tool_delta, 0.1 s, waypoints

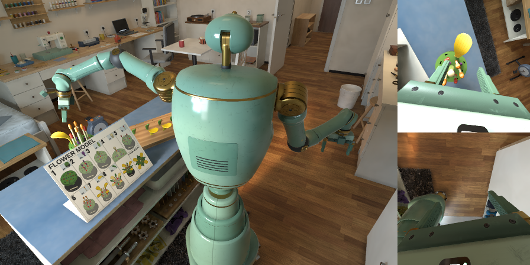R 687 834 974, 1 100 0, 95 -1 -30, 110. L -728 584 1047, -31 95 -5, -39 -8 92, 66. Base. Camera 876, -3 57 82, 100 5 0

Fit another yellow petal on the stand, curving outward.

R500499499500499500500 L431495491502496478500 B500500500
